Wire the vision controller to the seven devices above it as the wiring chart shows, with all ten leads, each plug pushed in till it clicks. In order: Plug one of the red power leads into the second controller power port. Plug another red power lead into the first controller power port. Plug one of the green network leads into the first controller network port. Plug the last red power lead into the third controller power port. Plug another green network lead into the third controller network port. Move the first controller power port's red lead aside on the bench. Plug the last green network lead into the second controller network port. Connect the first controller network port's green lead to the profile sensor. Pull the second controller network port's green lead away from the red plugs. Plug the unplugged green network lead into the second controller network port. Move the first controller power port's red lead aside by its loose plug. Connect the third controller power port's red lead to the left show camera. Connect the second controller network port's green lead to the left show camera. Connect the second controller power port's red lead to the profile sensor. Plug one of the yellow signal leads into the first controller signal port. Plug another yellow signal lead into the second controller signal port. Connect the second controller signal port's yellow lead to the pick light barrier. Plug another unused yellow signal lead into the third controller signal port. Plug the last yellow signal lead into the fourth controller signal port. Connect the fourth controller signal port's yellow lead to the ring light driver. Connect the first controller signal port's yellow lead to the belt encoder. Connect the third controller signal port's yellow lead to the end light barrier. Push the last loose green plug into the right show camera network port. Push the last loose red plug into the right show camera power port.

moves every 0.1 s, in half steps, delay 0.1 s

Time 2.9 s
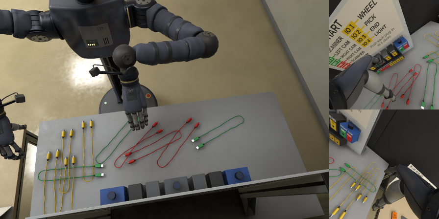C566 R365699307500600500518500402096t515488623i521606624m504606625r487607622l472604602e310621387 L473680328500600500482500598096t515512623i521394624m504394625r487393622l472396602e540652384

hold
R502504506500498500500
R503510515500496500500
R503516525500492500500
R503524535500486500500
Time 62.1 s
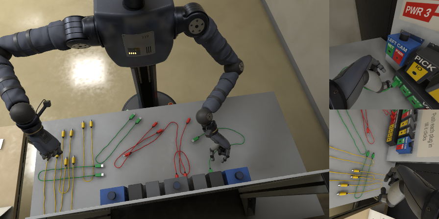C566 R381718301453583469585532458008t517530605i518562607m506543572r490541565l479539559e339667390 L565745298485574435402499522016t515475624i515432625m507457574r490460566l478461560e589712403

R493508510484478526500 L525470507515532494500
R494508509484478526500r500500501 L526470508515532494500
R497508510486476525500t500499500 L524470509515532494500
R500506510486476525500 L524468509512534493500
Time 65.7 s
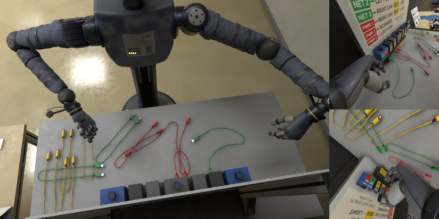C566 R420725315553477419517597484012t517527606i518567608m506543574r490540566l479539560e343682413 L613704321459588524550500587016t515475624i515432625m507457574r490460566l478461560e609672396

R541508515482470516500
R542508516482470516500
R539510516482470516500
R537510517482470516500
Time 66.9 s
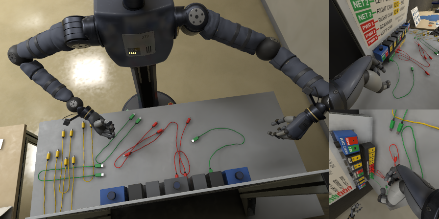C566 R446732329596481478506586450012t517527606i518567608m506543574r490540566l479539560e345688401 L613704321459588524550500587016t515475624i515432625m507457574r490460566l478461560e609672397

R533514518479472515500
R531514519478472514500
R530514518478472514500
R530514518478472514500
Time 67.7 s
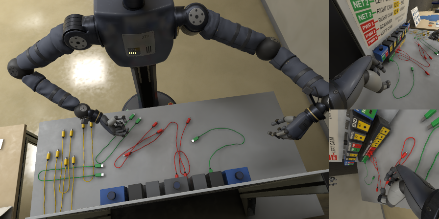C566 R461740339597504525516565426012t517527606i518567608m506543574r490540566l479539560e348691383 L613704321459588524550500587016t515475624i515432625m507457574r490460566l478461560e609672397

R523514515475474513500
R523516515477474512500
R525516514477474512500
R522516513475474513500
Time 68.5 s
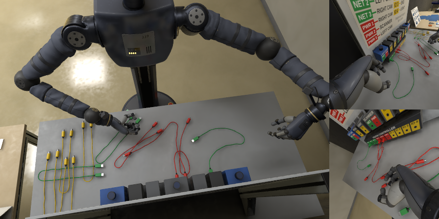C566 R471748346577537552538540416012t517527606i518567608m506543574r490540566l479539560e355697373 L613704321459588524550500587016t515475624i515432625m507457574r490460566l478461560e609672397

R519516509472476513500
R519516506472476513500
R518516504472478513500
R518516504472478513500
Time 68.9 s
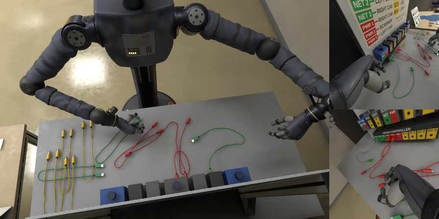C566 R474752348564553555548528417012t517527606i518567608m506543574r490540566l479539560e359700370 L613704321459588524550500587016t515475624i515432625m507457574r490460566l478461560e609672397

R516516505472478513500
R515514504472478513500
R514512502471478511500
R514514502471478511500
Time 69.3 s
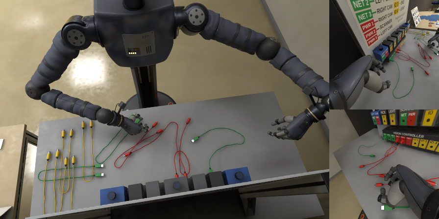C566 R478757348547572551562514423012t517527606i518567608m506543574r490540566l479539560e365704366 L613704321459588524550500587016t515475624i515432625m507457574r490460566l478461560e609672397

R514514502471480511500
R513512501471480511500
R511510502469480512500
R517520503475484511500
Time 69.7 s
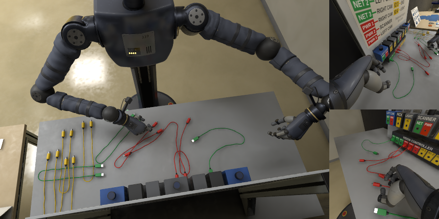C566 R480760348533586539573504431012t517527606i518567608m506543574r490540566l479539560e369707364 L613704321459588524550500587016t515475624i515432625m507457574r490460566l478461560e609672397

R523536501486492505500
R521542502494496502500
R516536505
R511522505
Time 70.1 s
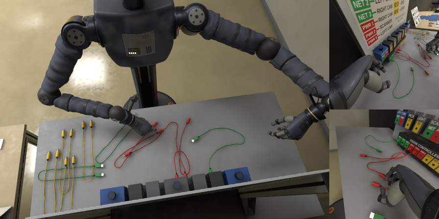C566 R484767348527590533577500436012t517527606i518567608m506543574r490540566l479539560e374711364 L613704321459588524550500587016t515475624i515432625m507457574r490460566l478461560e609672397

R504508502
hold
hold
R501502502
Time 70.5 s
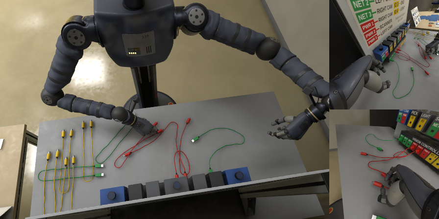C566 R485770349527590533577500436012t517527606i518567608m506543574r490540566l479539560e375713364 L613704321459588524550500587016t515475624i515432625m507457574r490460566l478461560e609672397

R509512509500502500500
R516522515
R515528514
R508532507
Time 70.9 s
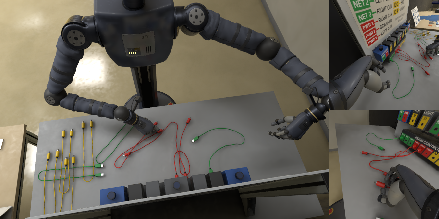C566 R487773351528590533576500435012t517527606i518567608m506543574r490540566l479539560e377715366 L613704321459588524550500587016t515475624i515432625m507457574r490460566l478461560e609672397

R502528503
R498520501
R498510501
R500502500498500501500
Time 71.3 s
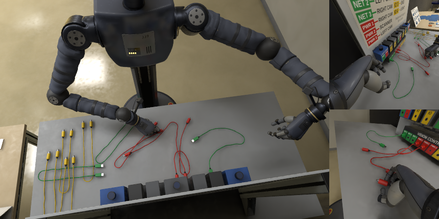C566 R488778352528590533576500435012t517527606i518567608m506543574r490540566l479539560e379717367 L613704321459588524550500587016t515475624i515432625m507457574r490460566l478461560e609672397

R500500500
Rt500504500i500496500
Rt500505500i500495500
Ri500495500
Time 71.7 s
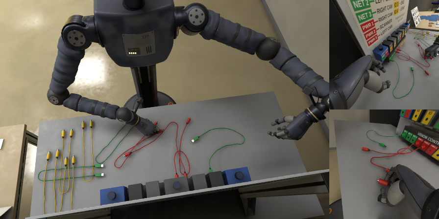C566 R488778352527591532576500435010t517529606i517565608m506543574r490540566l479539560e379717367 L613704321459588524550500587016t515475624i515432625m507457574r490460566l478461560e609672397

Ri501495500
Ri501495500
Rt500502500i500499500
Rt501503498i501495497m500500499r500500499l500500499
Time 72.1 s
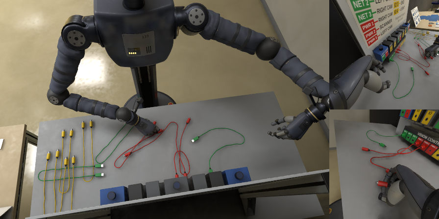C566 R488778351527591532576500435005t517532606i518560609m506543574r490540566l479539560e379717367 L613704321459588524550500587016t515475624i515432625m507457574r490460566l478461560e609672397

Rt501508496i502490495m500500497r500500497l500500497
R500498500t501510495i502488494l501500497
R500492500t501506498i501493497m500500497r500500497
R500484500t500505498i500495497m500500497r500500497l501501498
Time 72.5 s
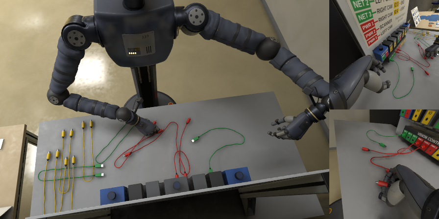C566 R488778352527591532576500435003t518533606i519558608m506543571r490540563l479539557e379717367 L613704321459588524550500587016t515475624i515432625m507457574r490460566l478461560e609672397

R500474500i501495498m500500497l501500498
R500464500m500500497r500500497l500500498
R500456500t500504498i501494497m500500497r500500497l500500498
R500452500
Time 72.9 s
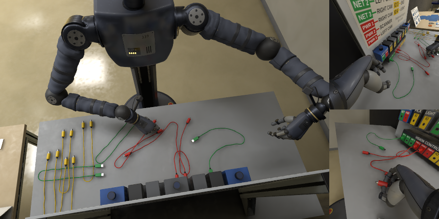C566 R488772352527591532576500435003t518533606i519559608m506543567r490540560l479540555e378716366 L613704321459588524550500587016t515475624i515432625m507457574r490460566l478461560e609672397

R500470500m500500497r500501497l500501498
R500490500
hold
Rm500501499r499501499l500501499
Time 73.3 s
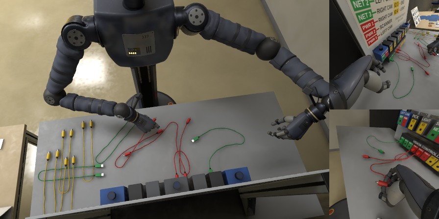C566 R488766351527591532576500435003t518533606i518559608m506544564r490541557l479541552e377715365 L613704321459588524550500587016t515475624i515432625m507457574r490460566l478461560e609672397

hold
R502494496500502500500
R505480486501508502500m500501499r500501499
R508468477505516504500
R508464474508526507500
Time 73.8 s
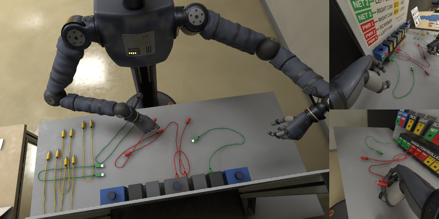C566 R489763349528591532572502431003t518533606i518559608m506545563r490542556l478542551e378715364 L613704321459588524550500587016t515475624i515432625m507457574r490460566l478461560e609672397

R507466475509532509500
R508468477509536509500t500505498i501493497
R508470477510536507500t500504498
R507472475510536507500t501505497i502492496r500501500
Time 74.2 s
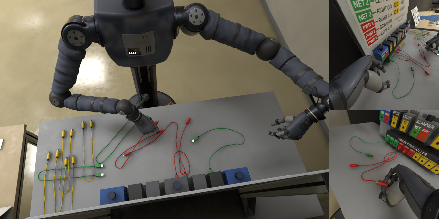C566 R490756344530590531554510416003t518533606i518559608m506545563r490542556l478542551e382718365 L613704321459588524550500587016t515475624i515432625m507457574r490460566l478461560e609672397

R507472475510534507500t500504498i501493496l500500499
R508474474512534506500t500505498
R509476471511536505500t500504498
R510478470511536505500i501494497
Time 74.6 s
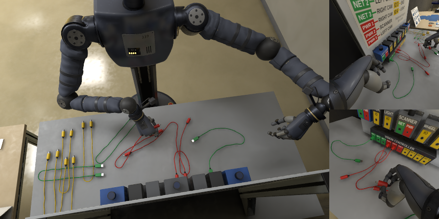C566 R492750338535589530529520407003t518533606i518559608m506545563r490543556l478542551e389721363 L613704321459588524550500587016t515475624i515432625m507457574r490460566l478461560e609672397

R510482470512534503500
R509486469512534503500e544512495
R508488467512534503500e539506489
R510490466513536501500t500505498i501493496e528490470
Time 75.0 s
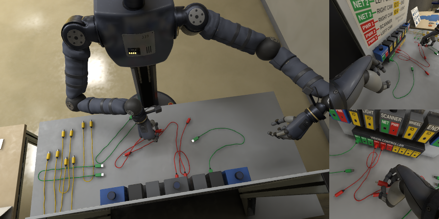C566 R495746330541587528500531405003t518533606i518559608m506545563r490543556l478542551e401724361 L613704321459588524550500587016t515475624i515432625m507457574r490460566l478461560e609672397

R511492465512536499500t500504498e518478457
R510496466512534499500e516472454
R508496464512534499500i501494497e515472457
R508498464513536498500e515472459
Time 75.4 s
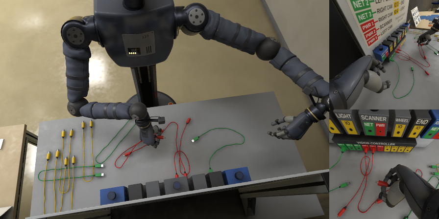C566 R497745323548584524478539410003t518533606i518559608m506545563r490543556l478542551e404720354 L613704321459588524550500587016t515475624i515432625m507457574r490460566l478461560e609672397

R510500466512536496500e513470461
R510502466512534496500e513470463
R510502466512534496500e514478472
R510502466511536495500e521492487
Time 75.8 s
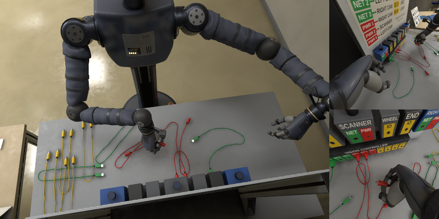C566 R500745314557580517454549426003t518533606i518559608m506545563r490543556l478542551e408712344 L613704321459588524550500587016t515475624i515432625m507457574r490460566l478461560e609672397

R511506467510536493500e521498495
R510508466510534493500e516490488
R510508466510534493500e517494490
R509510469509536491500e521504502
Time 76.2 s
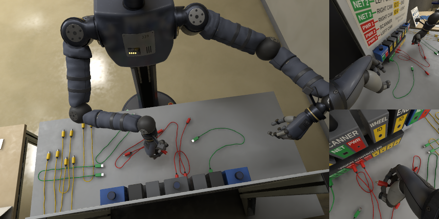C566 R502746307564576508441556442003t518533606i518559608m506545563r490543556l478542551e411711342 L613704321459588524550500587016t515475624i515432625m507457574r490460566l478461560e609672397

R510514470509536491500e518504501
R509516471507534490500e513490491
R509518471507534490500e505482484
R507520472507536490500i501493496e506480481
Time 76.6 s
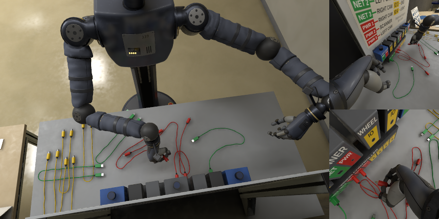C566 R505750299570571493431564466003t518533606i518559608m506545563r490543556l478542551e415710340 L613704321459588524550500587016t515475624i515432625m507457574r490460566l478461560e609672397

R507524475506536488500e504482482
R508524474505536489500e505480484
R507526475505534489500e509482486
R508528477503534488500t501506497i502492495e512494496
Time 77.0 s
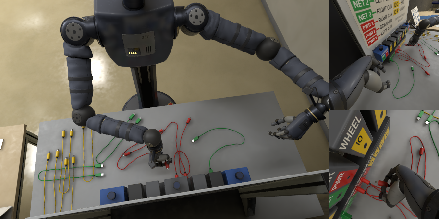C566 R507755292572565476431571488003t518533606i518559608m506545563r490543556l478542551e417706337 L613704321459588524550500587016t515475624i515432625m507457574r490460566l478461560e609672397

R508534474503532488500t501509496i502490495
R509544469501522492500t501507497i502492496e524504502
R506546468499512496500t500506497i501493497e522494493
R503538473t500507497i501492496
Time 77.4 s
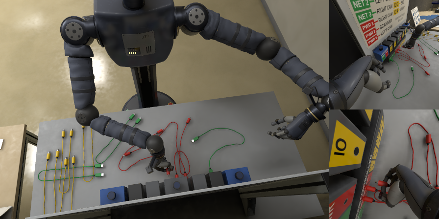C566 R509764285571561464435576501003t518533606i519559608m506545563r490543556l478542551e422706337 L613704321459588524550500587016t515475624i515432625m507457574r490460566l478461560e609672397

R502524486t500509496i501490495
R499510496t501508497i502491496
Rt501506497i502492496
Ri501493497
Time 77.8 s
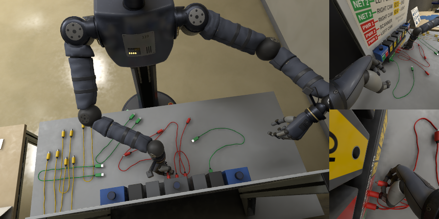C566 R509768283571561464435576501003t518533606i519558608m506545563r490543556l478542551e423706337 L613704321459588524550500587016t515475624i515432625m507457574r490460566l478461560e609672397

hold
R500500500503502500500
R500500500506504501500
R499498498507506500500
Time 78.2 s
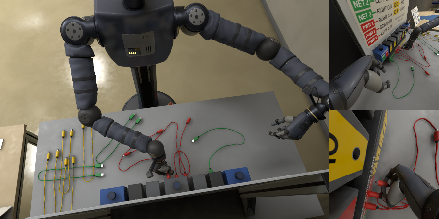C566 R509768283570562464435576503003t518533606i518559609m506545563r490543556l478541550e424706337 L613704321459588524550500587016t515475624i515432625m507457574r490460566l478461560e609672397

R501498494
R500500490
R500500490
R500498490
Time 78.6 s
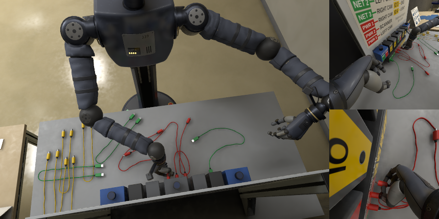C566 R509768281570562464435576506003t518533606i518559609m506545563r490543556l478541550e425705336 L613704321459588524550500587016t515475624i515432625m507457574r490460566l478461560e609672397

R500498490
R500500493
Rt501507497i502491496
Rt501508497i502490495
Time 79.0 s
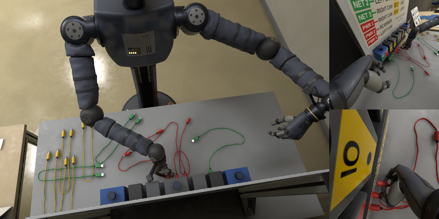C566 R509768281570562464435576506003t517534606i518559609m506545563r490543556l478541550e426705336 L613704321459588524550500587016t515475624i515432625m507457574r490460566l478461560e609672397

Rt501509496i502489494
Rt502511495i502488493
R500498493t503517491i504483489m500500501l501500501 L500500500
R502496489497502500500t505525484i506476482
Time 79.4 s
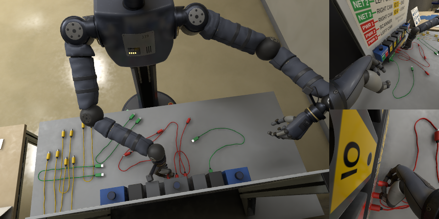C566 R509768280570562464435576506003t516534606i518558608m506545563r490543556l478541551e426705336 L613704321459588524550500587016t515475624i515432625m507457574r490460566l478461560e609672397

R501494484494506499500t505526483i506475481
R501494482493506500500
R501492477494506502500m500500499
R501492474496506501500
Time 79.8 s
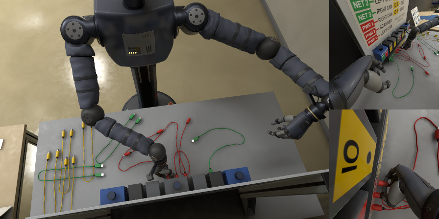C566 R510767279568561460435576506002t516535606i518558608m506545563r490543556l478542551e427705336 L613704321459588524550500587016t515475624i515432625m507457574r490460566l478461560e609672397

R502492472494504499500
R501492467493504500500
R504492472494504499500
R504490475
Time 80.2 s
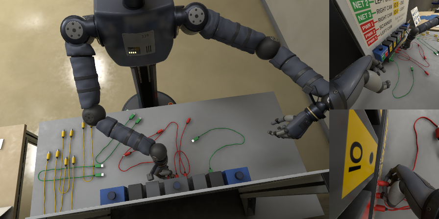C566 R510767277566561456435576506001t514536605i518559608m506545563r490543556l478542551e429704336 L613703321459588524550500587016t515475624i515432625m507457574r490460566l478461560e609672397

R503492480
R500496493
R497500500e491494494
hold
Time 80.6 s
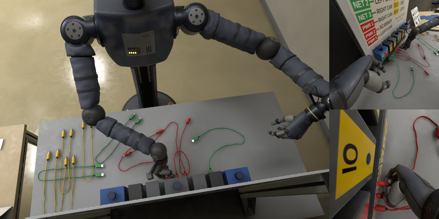C566 R510767278566560455435576506001t514536606i518559608m506545563r490543556l478542551e428705336 L613704321459588524550500587016t515475624i515432625m507457574r490460566l478461560e609672397

hold
hold
Rt506523485i505476483m500500501
Rt505512493i503487492m500499505r500498503l501499502
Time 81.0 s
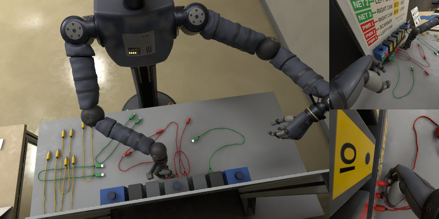C566 R510767278566560455435576506001t515536606i518559608m506545563r490543556l478541551e427704335 L613704321459588524550500587016t515475624i515432625m507457574r490460566l478461560e609672397

Rt503498500i500502498m500498508r500496505l501498505
Rt502491501i498509500m500500506r500498508
Rt502490501i498510499m500500506r500499507
Rt501490501i498508500m500500505r500500506l500500502
